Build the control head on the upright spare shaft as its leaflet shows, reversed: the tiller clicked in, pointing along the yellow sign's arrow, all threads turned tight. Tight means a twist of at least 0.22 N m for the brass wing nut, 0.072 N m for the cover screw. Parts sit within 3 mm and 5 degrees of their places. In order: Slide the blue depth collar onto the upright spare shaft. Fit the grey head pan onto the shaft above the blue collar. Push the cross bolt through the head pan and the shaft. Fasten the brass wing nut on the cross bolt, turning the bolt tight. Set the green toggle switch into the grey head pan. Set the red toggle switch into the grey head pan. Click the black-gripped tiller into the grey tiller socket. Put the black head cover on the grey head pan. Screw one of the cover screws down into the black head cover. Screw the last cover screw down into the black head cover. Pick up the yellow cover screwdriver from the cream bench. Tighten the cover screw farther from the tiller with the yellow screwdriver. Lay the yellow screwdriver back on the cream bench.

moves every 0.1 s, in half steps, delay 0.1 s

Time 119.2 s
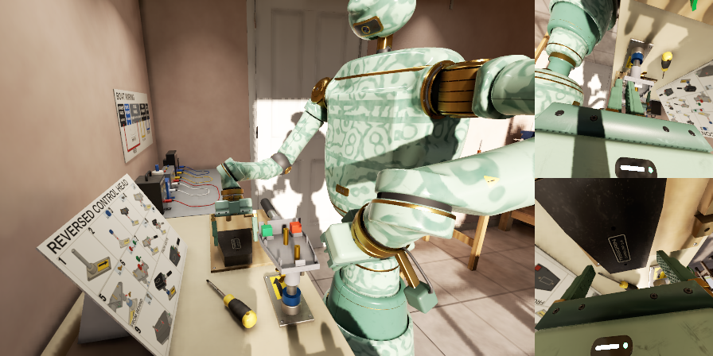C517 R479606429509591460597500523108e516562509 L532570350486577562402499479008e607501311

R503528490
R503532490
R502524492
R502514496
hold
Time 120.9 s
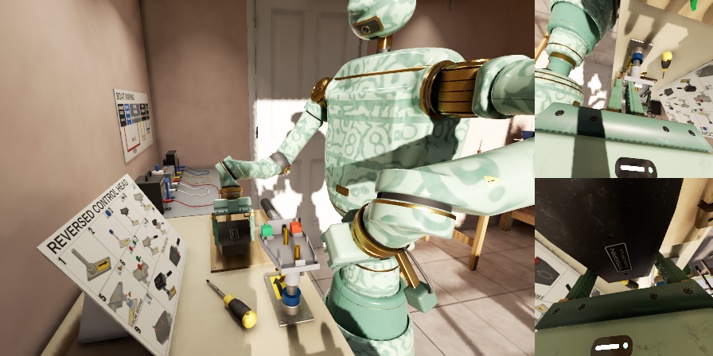C517 R478601426509591460597501522096e513560507 L532570350486577563402499479008e607501311

R501398480500500500500e459466485
R508400474e457462479
R514402467e456458471
R525410457e460458463
R533422448e467462454
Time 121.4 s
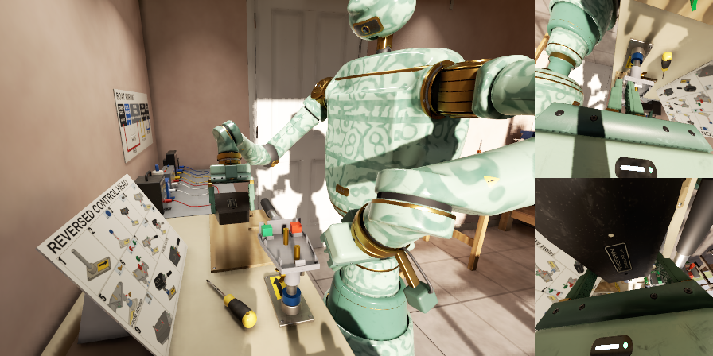C517 R479574420508591460598501522096e502551502 L532570350486577562402499479008e607501311

R544436437e477470445
R552452429498500502500
R559468425498500504500
R565482424
R567492422498498502500e522502429
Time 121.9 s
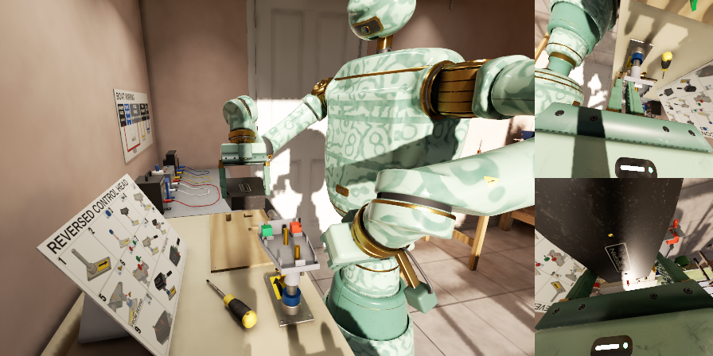C517 R491559403506591459598503521096e497543487 L532570350486577562402499479008e607501311

R567500422496498504500
R569504422496500504500
R567508424
R560516432498500502500
R552524441e543508451
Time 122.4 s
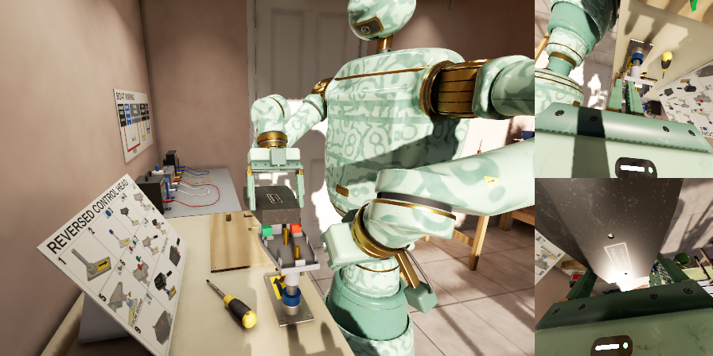C517 R509559381504590458597506522096e505543468 L532570350486577562402499479008e607501311

R532530464
R515532485
R504520498
R500506502
hold
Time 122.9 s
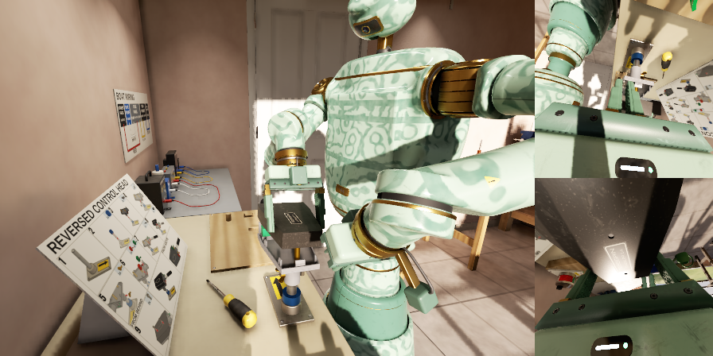C517 R516566372504590457597506522096e512546462 L532570350486577562402499479008e607501311

hold
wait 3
R500506500
R500512502
R498512502
R498510500500500498500
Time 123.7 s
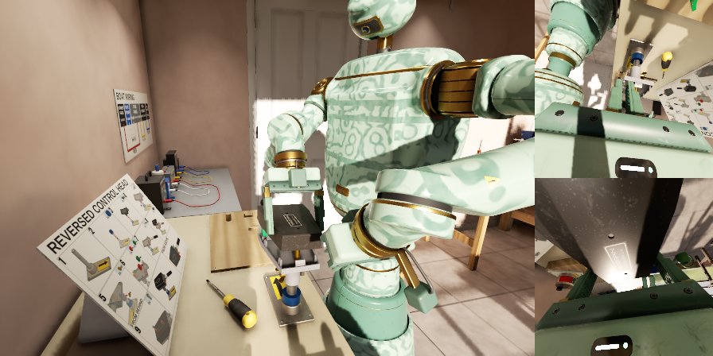C517 R516568373504590457597506522096e512546463 L532570350486577563402499479008e607501311

R498508500502500494500
R500510500503498490500
R500512500
R500516502
R500510502
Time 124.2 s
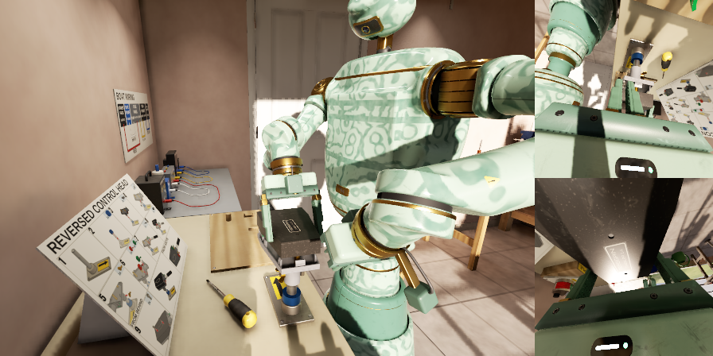C517 R516571372509590458597501522096e513547463 L532570350486577563402499479008e607501311

hold
R500500500
hold
hold
R500506500
R500514500
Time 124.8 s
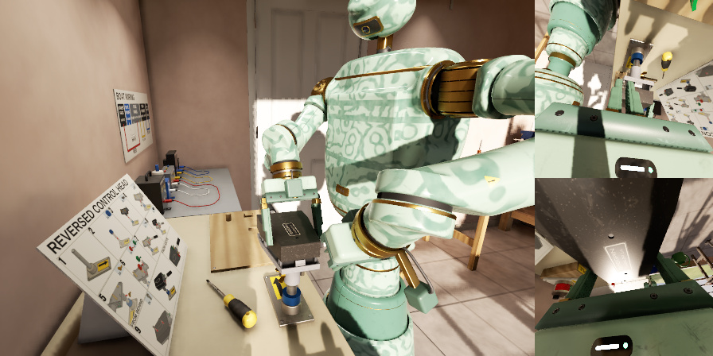C517 R516573373509590458597501522096e513548463 L532570350486577562402499479008e607501311

R500518500
R500518502
R500510502
hold
hold
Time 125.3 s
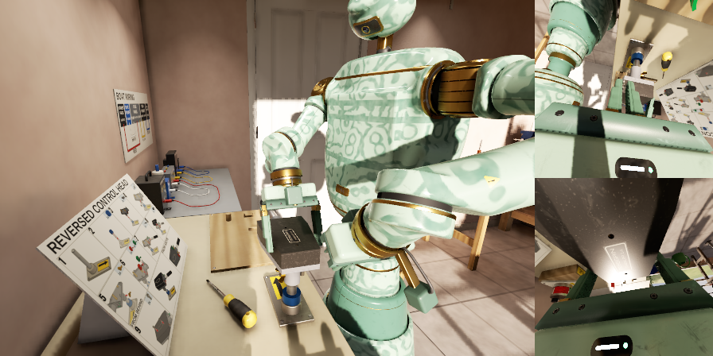C517 R516577373509590458597501523096e514549464 L532570350486577562402499479008e607501311

hold
hold
R500502500500500500510
hold
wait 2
R500488508 L498484508498494494500
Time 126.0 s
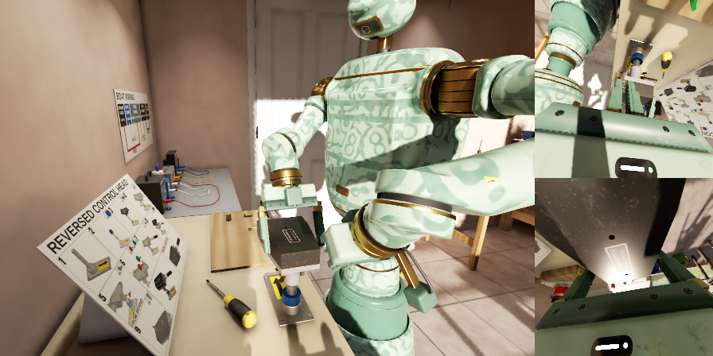C517 R516577373509590458597501523106e514549464 L532570350486577563402499479008e607501311

R497470518 L491460519495482486500
R494454536500502500497 L484452525490464471500
R491448554 L484464525485444455500e476472499
R486456569 L482480525481430449500e460464500
R483466581498498498470e470506562 L481488523479422451500
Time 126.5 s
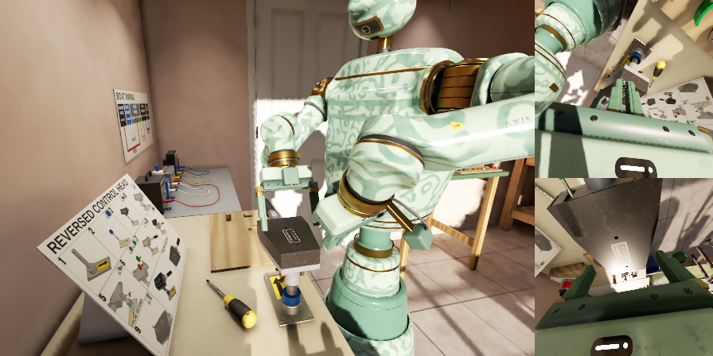C517 R514567381508590457598501521106e510548469 L529561355488585551417520448008e605497311

R481476589498498498460e475510577 L483490521479418455500
R482486593498500500465 L483492521476414458500
R482492593498500500479 L483494521476412464500
R482496591 L481496521476412468500
R485500579500500498500e495506576 L481498521474410474500e424458527
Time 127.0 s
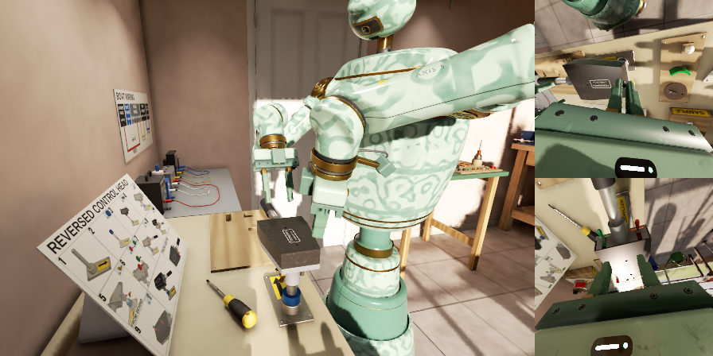C517 R509562405508589455598502522045e503550489 L524560361493597524488523403008e590486313

R488508559 L481500523471408478500e422460533
R494508536 L478506527475416486500e419464541
L472516532478430493500e419482543
L478526529486454495500e436504534
R500502500 L489534515494480498500
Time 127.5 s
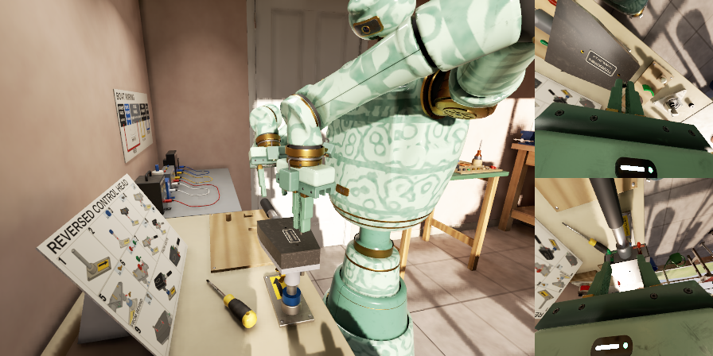C517 R507563416509589455598501522045e503551503 L517562368500600499559499419008e568477323

L498530506
hold
L502502500
hold
hold
hold
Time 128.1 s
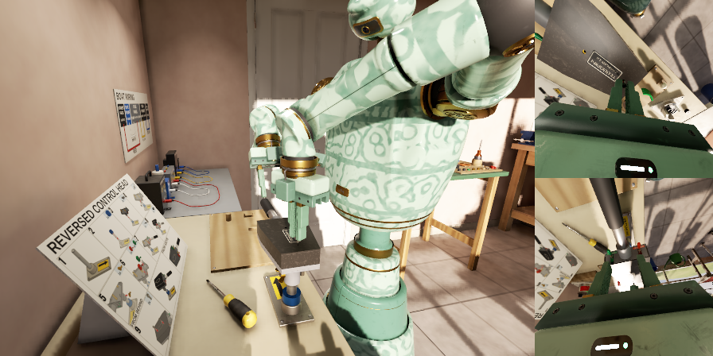C517 R507564416509589455598501522045e502551503 L516567369500600498563498422008e563479325

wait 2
L498504500
L498510500502498500500
L500512500
L500510500
hold
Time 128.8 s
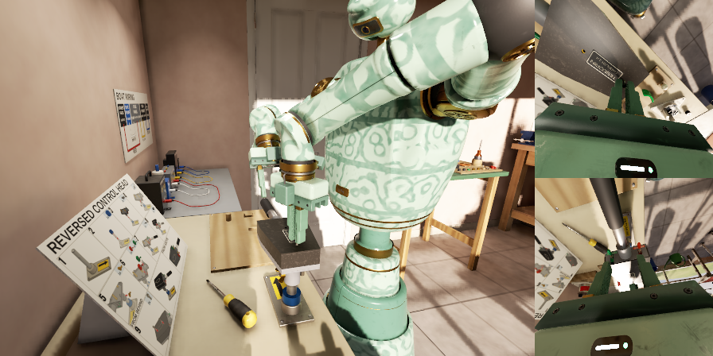C517 R507564416509589455598501522045e502551502 L516569369500600498563499423008e563481325

hold
hold
L502496500
L502488500
L500488502500498500500
hold
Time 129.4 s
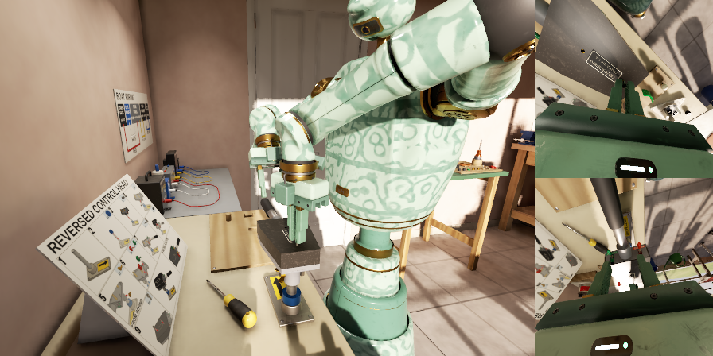C517 R507564416509589455598501522045e502551502 L516568369500600499563499423008e563480325

hold
hold
hold
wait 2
L502504500
L502508498500500498500
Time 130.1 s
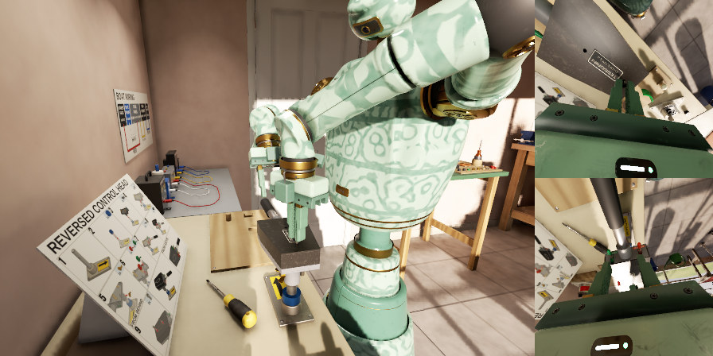C517 R507564416509589455598501522045e502551502 L516567369500600498564499423008e563480325

L502510498
L500508500
hold
L502504502
hold
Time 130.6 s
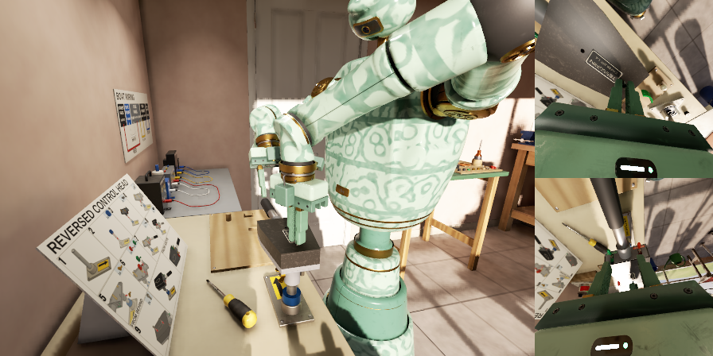C517 R507564416509589455598501522045e502551502 L516569369501600498564498423008e562481325

hold
L502496502
L502488502
L500488500
hold
hold
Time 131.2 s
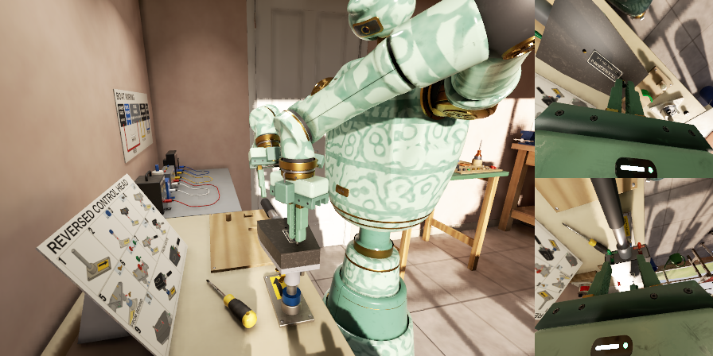C517 R507564416509589455598501522045e502551502 L516567369501600499564498423008e563480325

hold
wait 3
L500504502
L500508504
L500510502
L500508500
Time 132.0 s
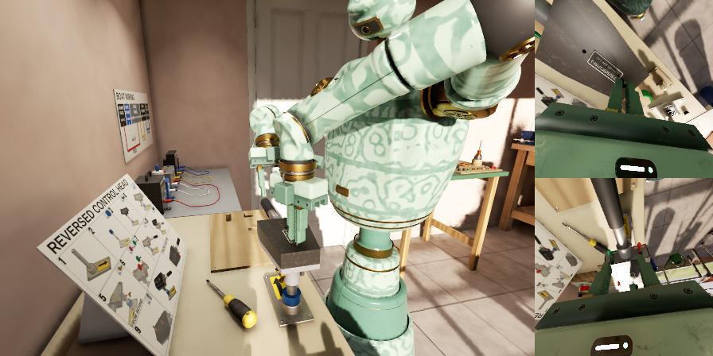C517 R507564416509589455598501522045e502551502 L516568369501600499564498423008e562480325

L502506500
L502504500502500500500
hold
hold
L502496500
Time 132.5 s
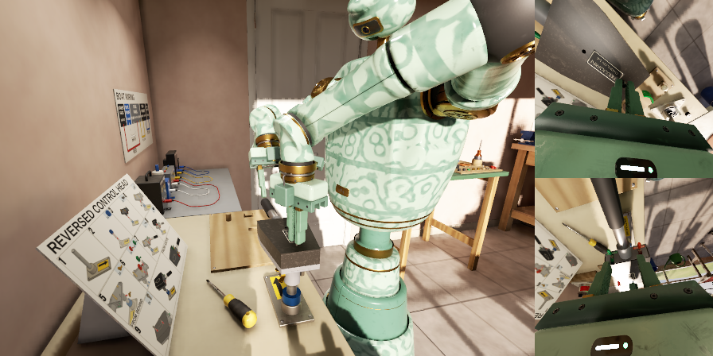C517 R507564416509589455598501522045e502551502 L516569369501600499564499423008e562481325

L502488500
L500488502
hold
hold
hold
hold
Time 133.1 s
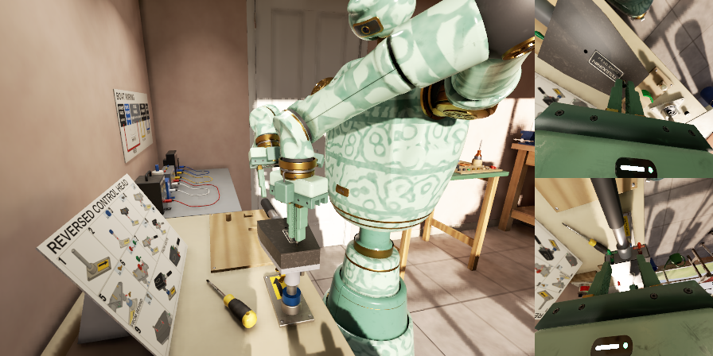C517 R507564416509589455598501522045e502551502 L516567369501600499564499423008e563480325

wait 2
L502504498
L502508496498500500500
L500510496
L500508498
L502506500
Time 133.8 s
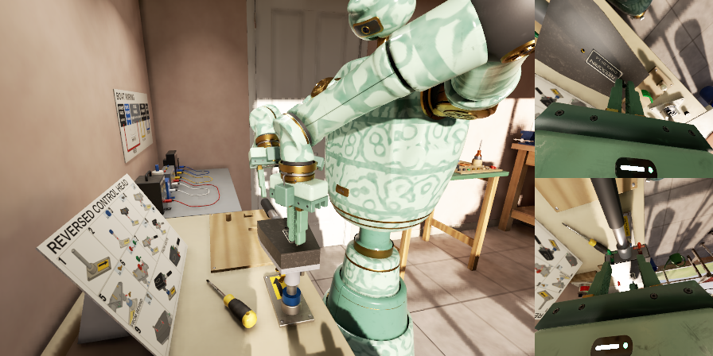C517 R507564416509589455598501522045e502551502 L516569369501600499564498423008e562481325

hold
hold
L502496500
L502488502
L500488502
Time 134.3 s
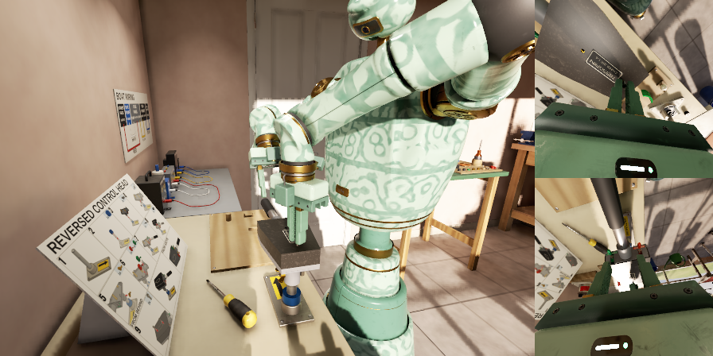C517 R507564416509589455598501522045e502551502 L516568369501600499564498423008e563481325

hold
hold
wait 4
L500504500
L500508500
L502510500502500500500
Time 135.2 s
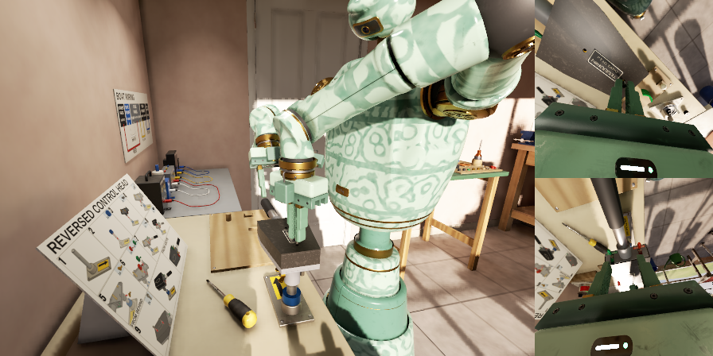C517 R507564416509589455598501522045e502551502 L516568369501600499564498423008e563480325

L502508500
hold
L500504500
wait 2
L500496500
L500488500
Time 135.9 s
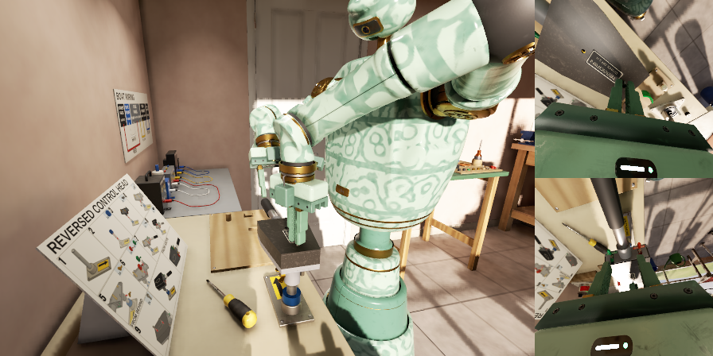C517 R507564416509589455598501522045e502551502 L516569369501600499564499423008e563481325

hold
L502494502
hold
hold
hold
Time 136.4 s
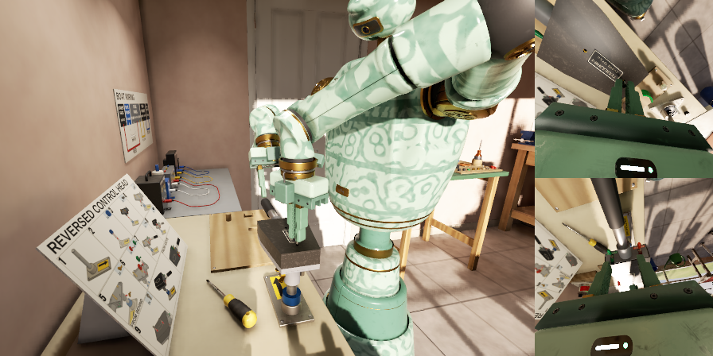C517 R507564416509589455598501522045e502551502 L516567369501600499564499423008e563480325

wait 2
L502504500
L502508500
L502510500
L502508500
L502506500
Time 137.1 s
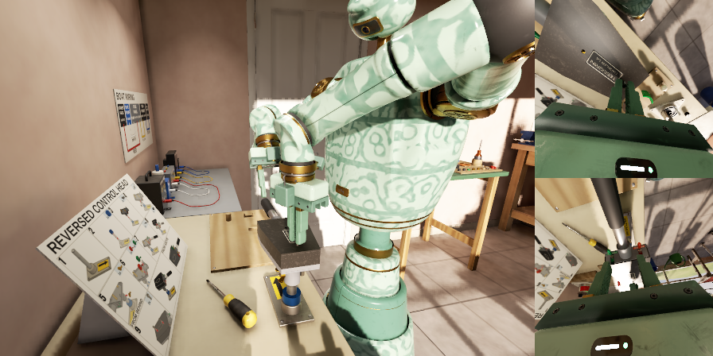C517 R507564416509589455598501522045e502551502 L516569369501600499564499423008e563481325

hold
hold
L500496500
L500488502
L502488502
L502494500
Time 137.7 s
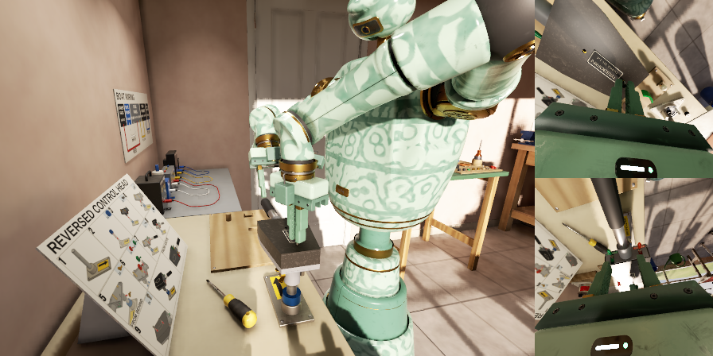C517 R507564416509589455598501522045e502551502 L516568369501600499564499423008e563481325

hold
hold
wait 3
L500502502498500500500
L498506502
L498510502
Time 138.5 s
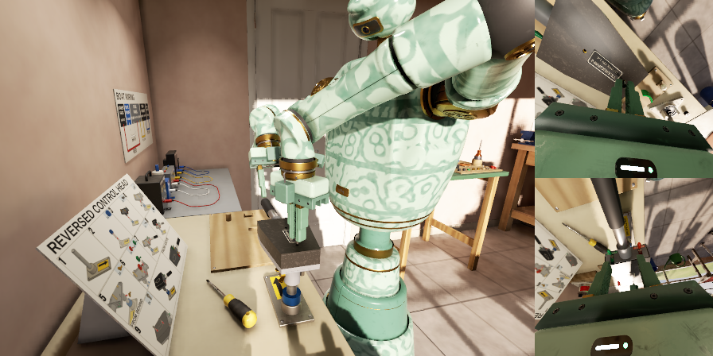C517 R507564416509589455598501522045e502551502 L516567369501600499564499423008e563480325

L500510502
hold
L502504500
hold
hold
L502496500
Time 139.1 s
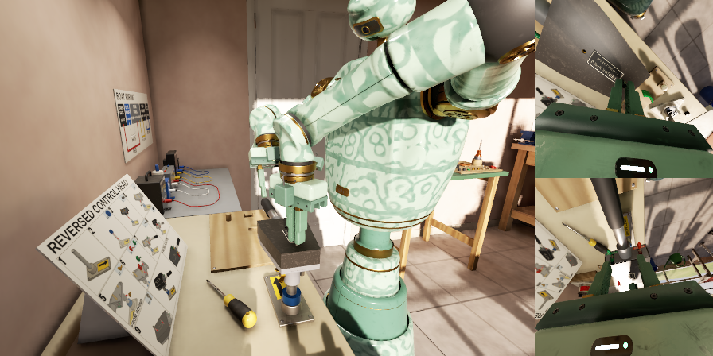C517 R507564416509589455598501522045e502551502 L516569369501600498564498423008e562481325

L502488500
L500488502
hold
hold
hold
hold
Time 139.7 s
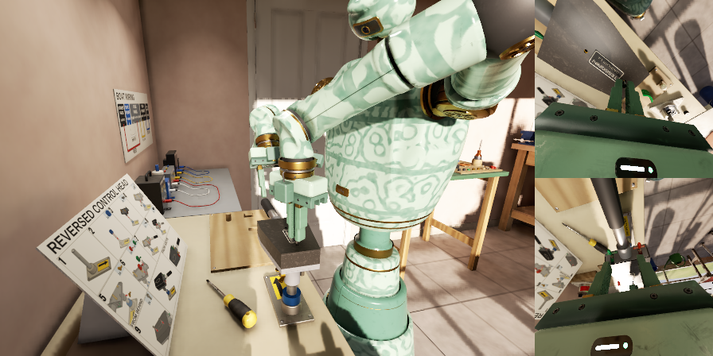C517 R507564416509589455598501522045e502551502 L516567369501600499564498423008e562480326

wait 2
L502502498
L504506496502500500500
L504510498
L502510500
L500506500
hold
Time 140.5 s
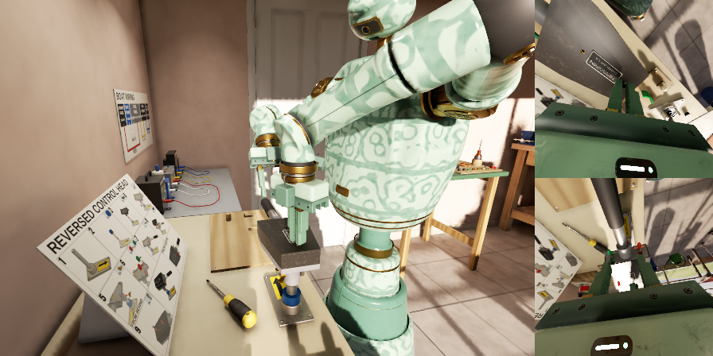C517 R507564416509589455598501522045e502551502 L516569369501600499564499423008e563481325

hold
L500496500
L500488500
hold
L502494502
hold
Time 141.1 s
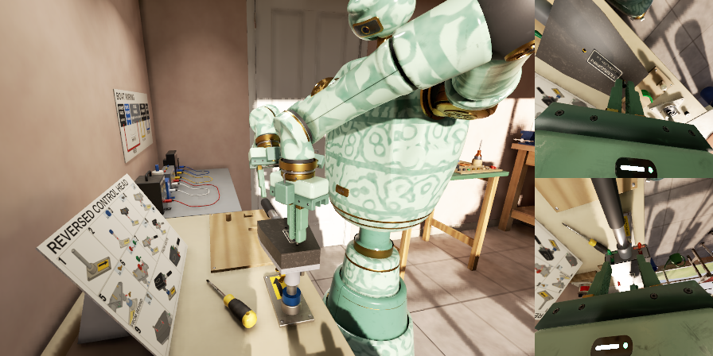C517 R507564416509589455598501522045e502551502 L516568369501600500564499423008e563480325

hold
hold
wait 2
L500504500
L500508502
L500510502
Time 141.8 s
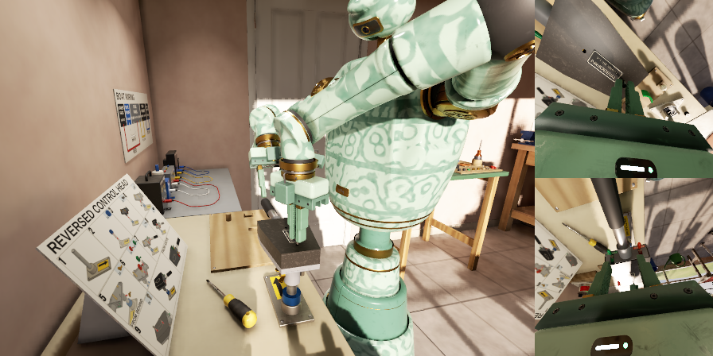C517 R507564416509589455598501522045e502551502 L516568369501600499564499423008e563480325

L502508500
L502504500
hold
hold
R496498534 L500504500
R492496570500500500496 L500506500500508500500
